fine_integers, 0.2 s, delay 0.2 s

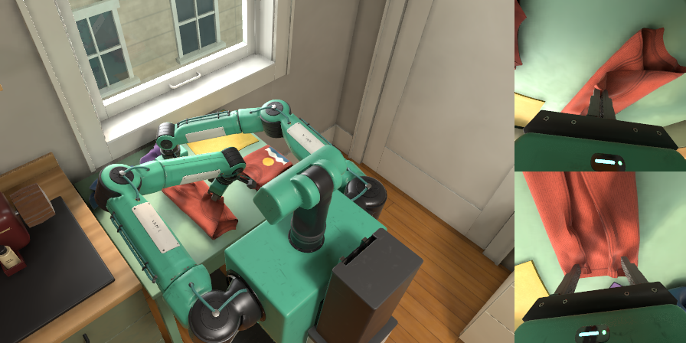R 704 -20 777, 0 0 -100, 1 100 0, 78. L 515 -65 807, 28 17 -95, -43 90 4, 3. Base. Camera -249 412 1912, 51 -44 -74, -65 -76 1
70396,-2017,77687,-92,-31399,-22,7800,51458,-6482,80712,-6155,27573,1547,299,0,0,0

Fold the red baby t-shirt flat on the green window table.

70377,-2020,77482,-106,-31374,-16,7844,51557,-6001,81563,-6166,27577,1580,0,0,-4,0
